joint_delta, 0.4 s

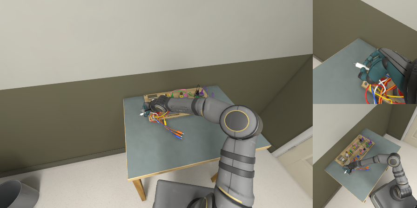R joints 17 48 60 99 115 -21 -122, 499 317 67, -14 33 -93, 92 39 0, 1, tips 14 29 90, 15 48 92, 6 37 53. Torso joints 540. Base. Camera 20 171 654, 69 10 -71, 15 -99 0

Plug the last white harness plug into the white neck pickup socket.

R659432610662589590497499t501509496i502491495m500500500 B500500500
